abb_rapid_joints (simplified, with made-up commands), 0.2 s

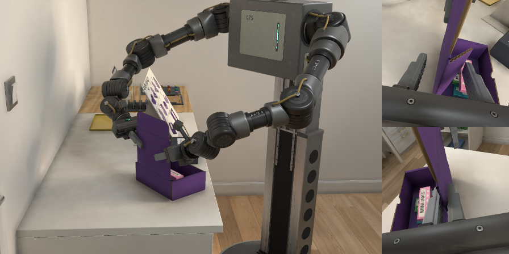R joints 65 32 -95 64 -25 44 44, 596 -113 153, -1 91 -42, 100 1 0, 8. L joints 57 21 -71 60 -46 29 30, 596 21 152, 0 -91 -42, -100 0 0, 56. Torso joints 863. Base. Camera 1521 1223 745, -62 -72 -31, -76 65 1
T_ROB_R: MoveAbsJ [65.3,31.9,-95.3,64.2,-24.8,43.9,43.5], v10, fine, tool0;
T_ROB_R: g_MoveTo 7.9;
T_ROB_L: MoveAbsJ [56.6,21.1,-71.1,59.7,-46.3,28.7,30.3], v10, fine, tool0;
T_ROB_L: g_MoveTo 56.1;
Set_torso [862.8];
Set_base [0.0,0.0,0.0];

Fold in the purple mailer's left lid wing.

T_ROB_R: MoveAbsJ [65.1,32.6,-94.9,64.9,-24.7,43.4,43.7], v20, fine, tool0;
T_ROB_R: g_MoveTo 47.9;
T_ROB_L: MoveAbsJ [58.0,20.0,-72.5,56.9,-47.0,31.0,29.2], v60, fine, tool0;
T_ROB_L: g_MoveTo 16.1;
